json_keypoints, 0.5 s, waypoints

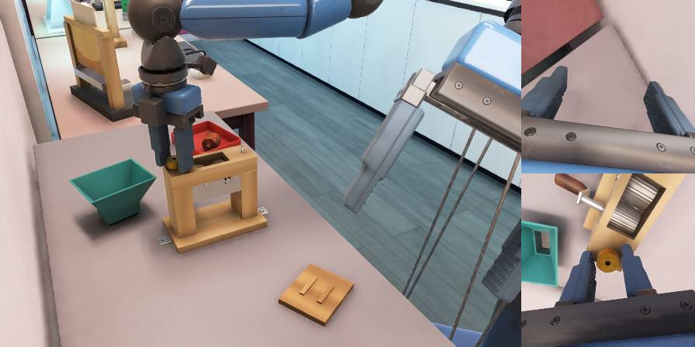R 619 -111 154, 0 0 -100, -76 65 0, 34. L 473 339 321, 56 18 -81, 75 -53 40, 94. Base. Camera 631 536 504, -20 -84 -51, -97 24 -1
{"right": {"points": [618.7, -111.1, 273.9, 638.9, -128.7, 153.9, 598.3, -93.7, 153.9]}, "left": {"points": [405.7, 318.0, 418.2, 515.4, 308.7, 343.8, 430.3, 369.4, 298.2]}, "base": [0.0, 0.0, 0.000]}

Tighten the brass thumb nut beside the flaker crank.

{"right": {"points": [618.2, -111.5, 274.2, 642.8, -101.2, 154.1, 593.4, -122.1, 154.2]}, "left": {"points": [405.6, 318.0, 418.3, 515.2, 308.7, 343.9, 430.2, 369.4, 298.3]}}
